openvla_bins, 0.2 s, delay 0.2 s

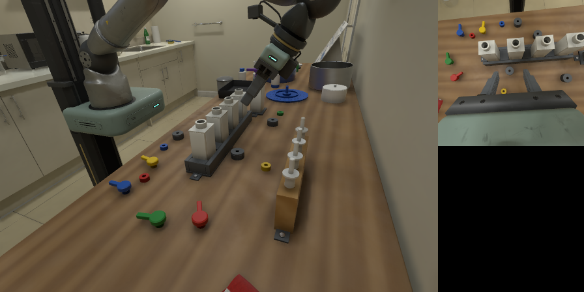R 74 -118 529, -44 66 61, 39 -47 79, 53. Base. Camera 330, -7 -87 -49

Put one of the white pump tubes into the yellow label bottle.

158 136 110 111 146 93 55 128 128 128
